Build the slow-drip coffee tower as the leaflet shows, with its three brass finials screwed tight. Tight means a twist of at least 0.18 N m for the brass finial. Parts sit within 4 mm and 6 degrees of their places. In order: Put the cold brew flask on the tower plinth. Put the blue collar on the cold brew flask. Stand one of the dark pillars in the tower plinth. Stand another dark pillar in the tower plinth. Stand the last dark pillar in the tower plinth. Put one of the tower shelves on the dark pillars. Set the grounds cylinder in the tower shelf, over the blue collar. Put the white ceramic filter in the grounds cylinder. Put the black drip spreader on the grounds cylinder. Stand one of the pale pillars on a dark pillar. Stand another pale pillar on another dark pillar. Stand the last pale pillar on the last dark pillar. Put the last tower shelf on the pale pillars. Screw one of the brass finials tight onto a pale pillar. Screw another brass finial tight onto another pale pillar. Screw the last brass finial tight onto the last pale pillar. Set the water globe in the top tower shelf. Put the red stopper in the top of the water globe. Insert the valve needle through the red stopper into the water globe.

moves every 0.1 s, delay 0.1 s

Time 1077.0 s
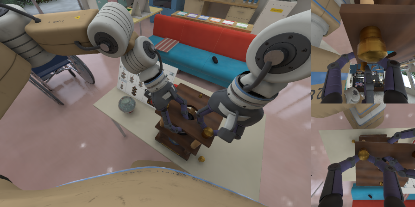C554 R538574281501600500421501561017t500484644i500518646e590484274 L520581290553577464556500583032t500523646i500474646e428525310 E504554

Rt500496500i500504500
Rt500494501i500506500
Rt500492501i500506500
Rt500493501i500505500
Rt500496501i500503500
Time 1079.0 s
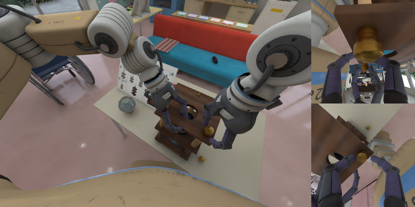C554 R537574280500600500517500401038t500473646i500527646e589483274 L521581290554577465555500584032t500524646i500475646e428526310 E504554

R499499498500445500500e500500500
R499499498500446500500 Lt500477491i500533486
R499499498500447500500
R498499498500458500500
R499499499500478500500
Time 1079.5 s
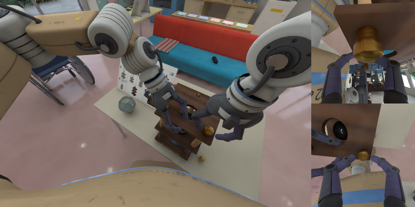C554 R537574279500600500591500457038t500473646i500527646e589483274 L521581290554577465555500584032t500524646i500475646e428526310 E504554

hold
hold
hold
R501498502 L499498499500499500500
R503498504e503500498
R502499503e503500498
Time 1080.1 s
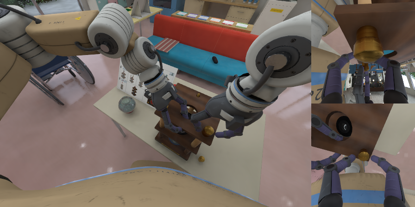C554 R537574280500600500595500468038t500473646i500527646e589484274 L521581290554577465555500584032t500524646i500475646e428526310 E504554

Re501500500
R500499499
hold
Rt500504500i500496500
hold
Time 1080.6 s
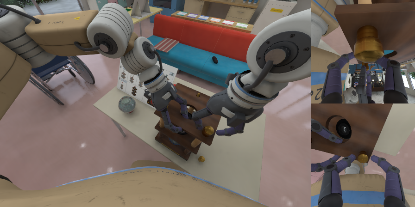C554 R538574281500600500595500468038t500473646i500527646e590483274 L521581290554577465554500584032t500523646i500475646e428526310 E504554

Rt500504500
Rt500504500i500496500
Rt500504500i500496500
Rt500504500i500496500
Rt500499500i500496500
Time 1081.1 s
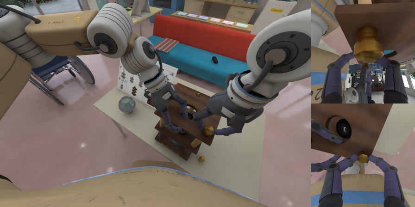C554 R538574281500600500595500468026t500479646i500521646e590483274 L521581290554577465554500584032t500523646i500475646e428526310 E504554

Ri500496500
Rt500505498i500494498
Rt500515495i500482493
Rt500522491i500472486
Rt500522491i500470485
Rt500522491i500469485
R499502498
R499504498
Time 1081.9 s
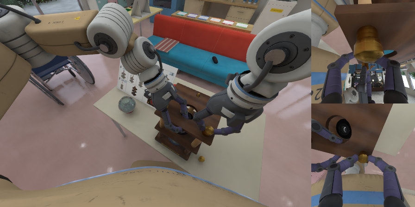C554 R538574281500600500595500468021t500481645i500518646e590483274 L521581290554577465554500584032t500523646i500475646e428526310 E504554

hold
hold
R500503499500508500500
R500503499500515500500
R500503499500513500500
hold
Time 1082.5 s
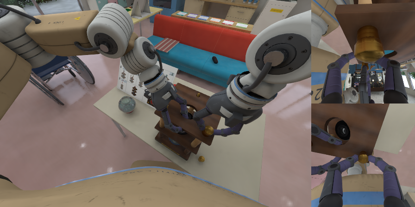C554 R538574281500600500591500459021t500481645i500518646e590484274 L521581290554577465554500584032t500524646i500475646e428526310 E504554

hold
hold
R500503498500509500500
R500503498500516500500
R500503498500513500500
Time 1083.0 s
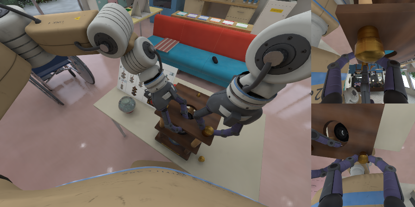C554 R538574281500600500587500451020t500481645i500518645e590484274 L521581290554577465554500584032t500524646i500475646e428526310 E504554

R499502498500506500500i500471486
L500499500500499500500
hold
R500502499500503500500
R500502499500510500500
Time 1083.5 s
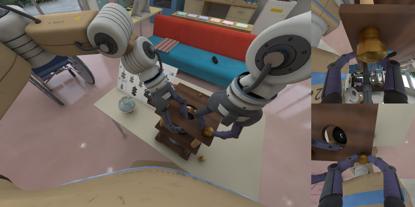C554 R538574281500600500582500442020t500481645i500518645e590484275 L521581291554577465554500584032t500523646i500475646e428526310 E504554

R499502499500516500500
R499502498500515500500e498500501
R498501498500509500500
R499499498500498500500
R499497498500490500500 L500499499
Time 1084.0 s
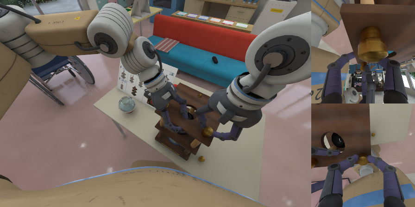C554 R538575281500600500570500429019t500482645i500517644e590484274 L520581291554577465555500584032t500523646i500474646e428526310 E504554

R499497498500491500500
R498497498
R498497498
hold
Rt500517493i500479492
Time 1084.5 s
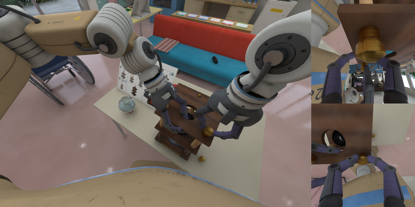C554 R538574281501600500577499436019t500481646i500517645e590484274 L520581290554577465555500584032t500523646i500474646e427526310 E504554

Rt500506498i500492498
R498497498t500499500i500501500
Rt500497500i500503500
R499496498t500495500i500504500
R499490498t500485500i500515501
R499484499t500486500i500515501
R499480499t500491500i500511501
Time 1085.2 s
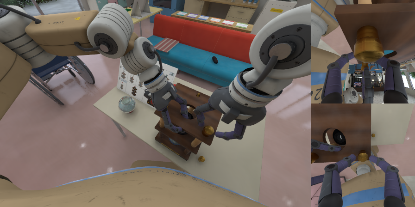C554 R538572281500600500577500436041t500470646i500527646e590483273 L521581291554577465554500584032t500523646i500474646e428526310 E504554

R501480499500500501500t500498500
R507483499499501502500
R516487499497502502500
R530496500494504504500e536511488
R541505499492505507500
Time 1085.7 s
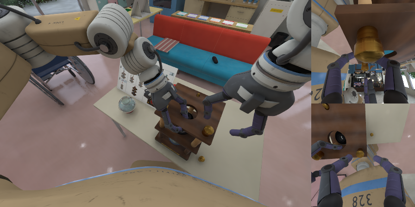C554 R543564281497600497576500435053t500465646i500534647e596481268 L521581291554577466554500584032t500523646i500474646e428526310 E504554

R549516497491506509500
R552526496490507509500
R544535494490507509500
R532542493491507508500
R520550493493508507500e523540496
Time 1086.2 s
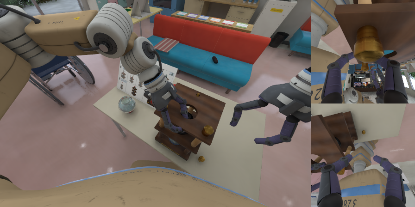C554 R565576279479596481568501426053t500465646i500534647e623500260 L520581291554577466554500584032t500523646i500474646e427526310 E504554

R512558493494508507500e519540498
R505562492494508507500e514541503
R499564493495508507500e510545506
R494564495496508507500e506544508
R491562497496508507500e502545509
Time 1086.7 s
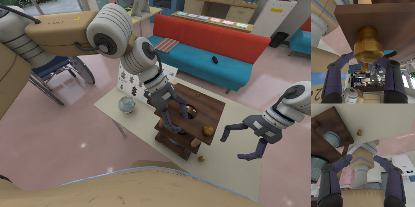C554 R569608276463589473557499418053t500465646i500534647e633522259 L520581291554577466554500584032t500523646i500474646e427526310 E504554

R488561498497507507500e497540512
R486559500498506506500
R485548501499504505500
R485537502500502503500
R487526501501502502500
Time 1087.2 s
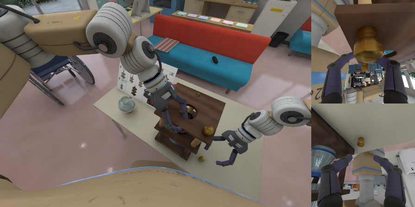C554 R563636275451582471549499413053t500465646i500534647e630541266 L520581291554577466554500584032t500523646i500474646e427526310 E504554

R491516500501501501500
R496507499
hold
R499499500
hold
R498500499t500505500i500495500
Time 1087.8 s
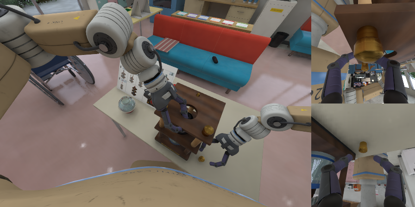C554 R561643275450582472548500412053t500465646i500534647e628547269 L520581291554577466554500584032t500523646i500474646e427526310 E504554

R495508498
R493516496t500505500i500495500
R493518496t500505500i500495500
R494515496t500505500i500495500
R496509497t500505500i500495500
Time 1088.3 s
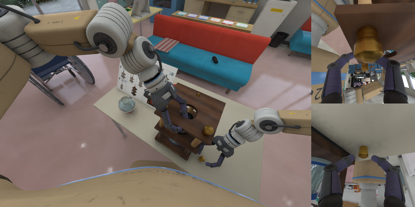C554 R559650274450582472548500413040t500472646i500528647e626551271 L520581290554577466554500584032t500523646i500474646e427526310 E504554

Rt500505500i500495500
Rt500505500i500495500
Rt500505500i500495500
R499498500t500505500i500495500
Rt500501500i500495500
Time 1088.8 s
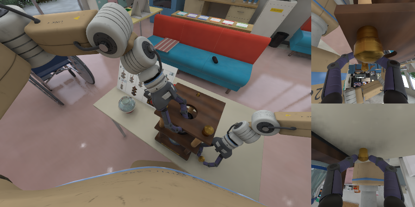C554 R558651274450582472548500412026t500479646i500521647e625553272 L520581290554577466554500584032t500523646i500474646e427526310 E504554

R499498500t500505498i500493498
Rt500513495i500480492
Rt500522490i500470485
R499498500t500523490i500468484
Ri500468484
hold
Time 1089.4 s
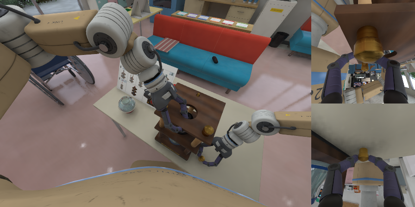C554 R558651274450582472548500412021t500481645i500519646e625553272 L520581290554577466554500584032t500523646i500474646e427526310 E504554

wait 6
R499499499
hold
hold
R500498499
hold
R499497499
R499491499
R500483499
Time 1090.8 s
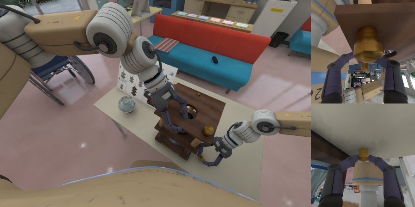C554 R558651274450582472548500412021t500482645i500519646e625552272 L520581290554577466554500584032t500523646i500474646e427526310 E504554

R503473500
R506465501
R510454502
R512445504e513467485
R513439506499499500500
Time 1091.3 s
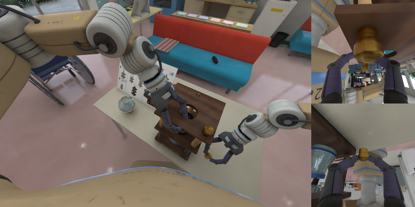C554 R562634275450582473548501412021t500482645i500519646e630544267 L520581290554577465554500584032t500523646i500474646e427526310 E504554

R512437507499498500500
R511437508499497500500
R509436510499497500500
R507434513499497500500
R504434515499496500500e493468504
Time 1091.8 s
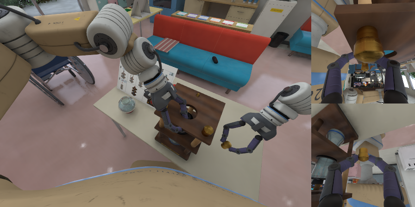C554 R568602280450582472551501414021t500482645i500519646e635529258 L520582291554577465554500584032t500523646i500474646e427526310 E504554

R498436519499495500500e485464514
R492439523499494500500e478459520
R484445528499494500500e469458527
R477454533499494500500e460457531
R468466539499493500500e450463538
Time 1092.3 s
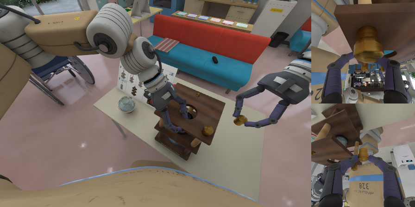C554 R565572292453582467558500418021t500482645i500519646e627510263 L520581291554577465554500584032t500523646i500474646e427526310 E504554

R461474544500493500500e440470542
R457483545500493500500
R459491542501494500500
R464499535501495500500
R473505526501496501500
